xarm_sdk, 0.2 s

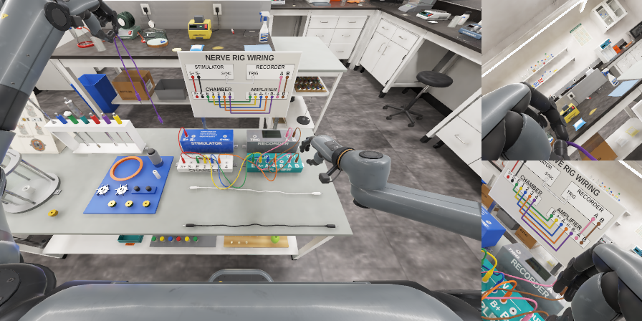R 500 -238 210, 37 9 -93, 90 24 38, 28, tips 17 25 123, 26 69 125, 6 69 125, -13 40 67. L 738 384 505, 57 -11 -82, -80 15 -58, 0, tips 17 -38 107, 24 -50 109, 6 -45 63, -14 -43 56. Base. Head 0 52. Camera 114 0 663, 62 0 -78, 0 -100 0
right.set_servo_cartesian([500.1, -238.1, 209.7, 157.8, 0.4, 104.6])
right.set_gripper_position(245)
right.move_thumb(16.9, 24.6, 123.4)
right.move_index(25.5, 68.8, 124.8)
right.move_middle(5.6, 68.6, 124.9)
right.move_ring(-13.1, 40.1, 67.0)
left.set_servo_cartesian([738.3, 384.5, 505.2, -144.9, 0.1, -100.8])
left.set_gripper_position(0)
left.move_thumb(17.2, -37.7, 107.2)
left.move_index(24.2, -49.7, 108.8)
left.move_middle(5.6, -45.3, 63.2)
left.move_ring(-13.5, -42.7, 56.4)
base.move(0.0, 0.0, 0.0)
head.move(0.0, 52.0)

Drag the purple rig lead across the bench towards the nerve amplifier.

right.set_servo_cartesian([507.9, -238.1, 205.4, 158.3, 0.3, 104.6])
right.set_gripper_position(244)
right.move_thumb(17.0, 24.6, 123.4)
right.move_index(25.6, 68.8, 124.8)
right.move_middle(5.6, 68.5, 124.9)
right.move_ring(-13.1, 40.1, 66.9)
left.set_servo_cartesian([748.3, 384.5, 498.7, -145.4, 0.0, -100.8])
left.move_thumb(18.3, -47.2, 102.3)
left.move_index(23.2, -40.2, 102.1)
left.move_ring(-13.4, -42.4, 56.7)
base.move(1.8, 0.0, 0.0)
